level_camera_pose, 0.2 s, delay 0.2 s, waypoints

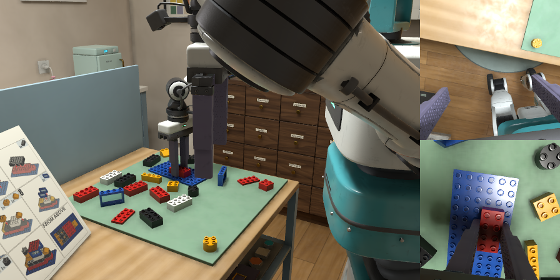R -95 481 1097, 0 100 0, -63 0 -78, 31. L 4 209 549, 0 100 0, 18 0 98, 128. Base. Camera 1354, 0 33 94, 100 0 0
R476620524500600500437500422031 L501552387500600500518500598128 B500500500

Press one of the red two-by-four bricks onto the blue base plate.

R476624524500600500438500422021 B499500500
